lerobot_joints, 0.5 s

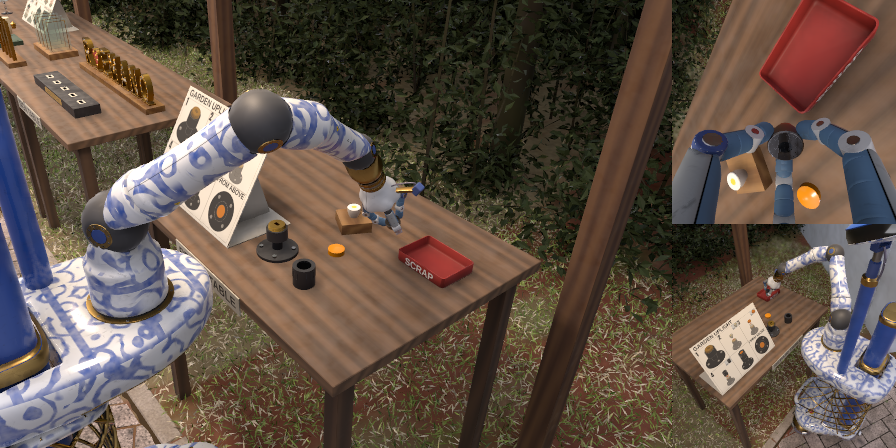R joints 54 48 56 102 -67 28 -148, 644 -117 114, 52 2 -86, -85 -7 -52, 28, tips 0 -20 146, 19 11 147, -20 12 146. Torso joints 567. Base. Camera -229 -918 838, 56 64 -53, 76 -64 3
{"j1.pos": 54.5, "j2.pos": 48.4, "j3.pos": 55.7, "j4.pos": 101.7, "j5.pos": -67.4, "j6.pos": 28.4, "j7.pos": -148.3, "grip.pos": 19, "thumb_x.pos": 0.0, "thumb_y.pos": -20.0, "thumb_z.pos": 145.7, "index_x.pos": 19.3, "index_y.pos": 11.0, "index_z.pos": 146.5, "middle_x.pos": -20.1, "middle_y.pos": 11.7, "middle_z.pos": 146.0, "t1.pos": 567.0, "forward.pos": 0.0, "left.pos": 0.0, "turn_left.pos": 0.0}

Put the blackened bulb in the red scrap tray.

{"j1.pos": 49.7, "j2.pos": 57.0, "j3.pos": 42.6, "j4.pos": 90.0, "j5.pos": -83.0, "j6.pos": 11.1, "j7.pos": -136.0, "grip.pos": 9, "thumb_x.pos": 0.0, "thumb_y.pos": -0.8, "thumb_z.pos": 136.5, "index_x.pos": -9.2, "index_y.pos": -3.5, "index_z.pos": 129.0, "middle_x.pos": 7.0, "middle_y.pos": -2.2, "middle_z.pos": 129.0, "t1.pos": 567.3, "forward.pos": -0.1, "left.pos": 0.1, "turn_left.pos": 0.0}
